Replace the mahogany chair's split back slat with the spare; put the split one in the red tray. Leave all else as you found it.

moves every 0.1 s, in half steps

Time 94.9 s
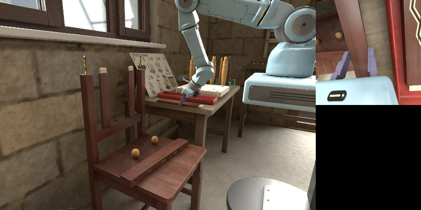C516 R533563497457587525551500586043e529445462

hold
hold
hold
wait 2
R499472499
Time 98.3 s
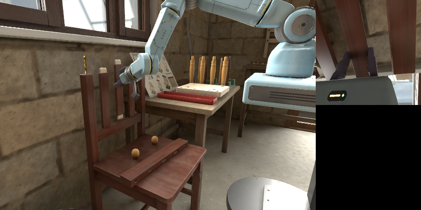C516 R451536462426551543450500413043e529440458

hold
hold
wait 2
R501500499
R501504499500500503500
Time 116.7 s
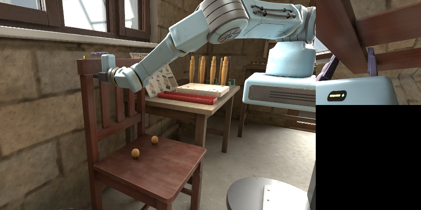C516 R436521439413501549501600500072e538478374

R555506471499500501484
R559514470490498499500
R560528475476498494500
R569544476461498489500
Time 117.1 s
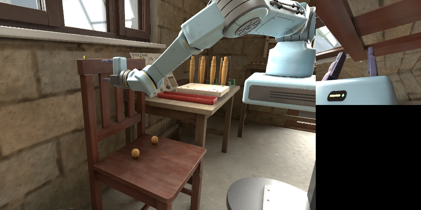C516 R449525433412506548502600492056e544474366

R579560474450498487500
R575582479438498485500
R563598487429500480500
R547608496426504474500
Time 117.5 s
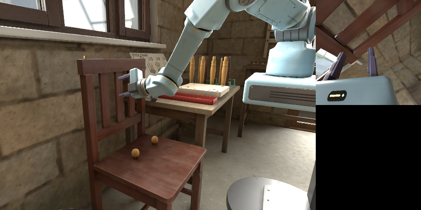C516 R465541429414535538513586450056e541459372

R535612499428510473500
R530616503430514473500
R529616504436516472500
R529614507442518472500
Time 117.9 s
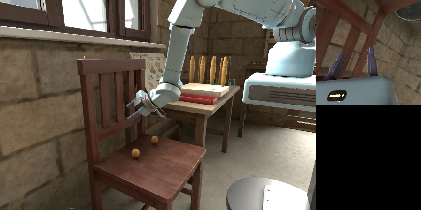C516 R472565428427565520519547414056e528455397

R529614507447518472500
R529612507453520472500
R527606508459520474500
R523586507469516478500
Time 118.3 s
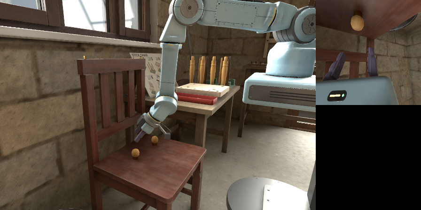C516 R478589429444583503511511401056e520466423

R516560506479510484500
R509532502490506491500
R503510503496502496500
hold
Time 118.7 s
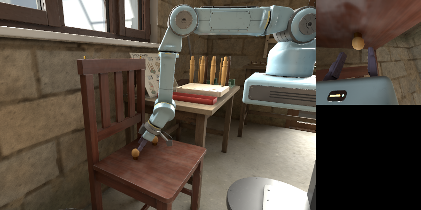C516 R481597429450587497506500400056e519472432

hold
hold
hold
hold
R492516500500500500497
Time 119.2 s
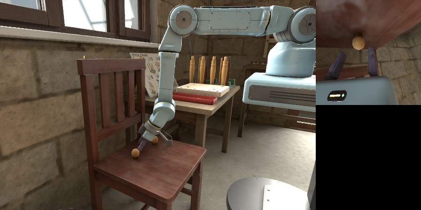C516 R480597430450587497506500400056e519472432

R483532501500500500490
R479538503
R478534504
R481532507
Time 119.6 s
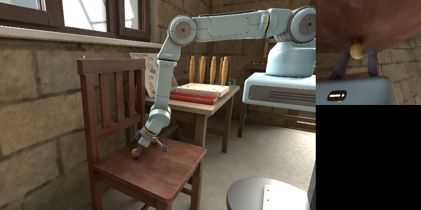C516 R476605430450587497506500400046e519480433

R485526508500500500493
R492514506
R497504506500500500460
R499498504
